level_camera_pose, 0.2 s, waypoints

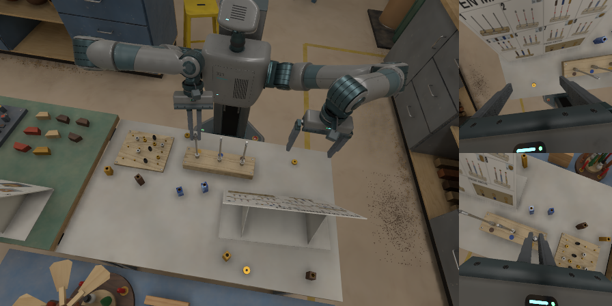R -74 741 519, 2 92 -39, -100 0 -6, 15. L 314 669 431, 0 100 0, -99 0 15, 128. Base. Camera 1756, 6 85 52, 100 -7 0
R481685380502592461400500494015 L578667358500600500401500515128 B500500500

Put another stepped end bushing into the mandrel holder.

R481700380503592461400500494000
